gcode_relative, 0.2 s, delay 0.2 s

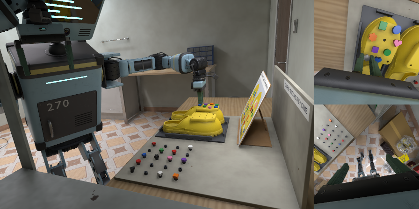R 417 -109 407, 0 0 -100, 0 -100 0, 110. L 376 602 120, 2 1 -100, 48 -88 0, 17. Base. Camera 1091 -239 440, -77 58 -28, 62 78 -10

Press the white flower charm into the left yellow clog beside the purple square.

T2 G91 G1 X0.8 Y0.2 Z3.1 A0.0 B0.0 C0.0 S32.4
